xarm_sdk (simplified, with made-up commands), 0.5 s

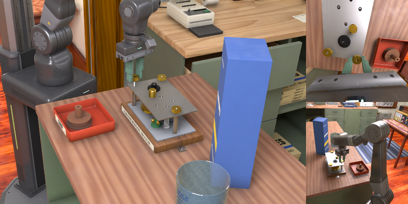R 513 -46 141, 0 0 -100, -20 -98 0, 27. Base. Camera 1363 -1047 850, -52 68 -52, 78 63 3
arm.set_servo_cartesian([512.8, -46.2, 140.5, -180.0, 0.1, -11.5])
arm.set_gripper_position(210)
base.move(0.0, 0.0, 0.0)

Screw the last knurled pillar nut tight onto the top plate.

arm.set_servo_cartesian([512.0, -47.5, 136.2, -179.9, 0.0, -10.8])
arm.set_gripper_position(2)
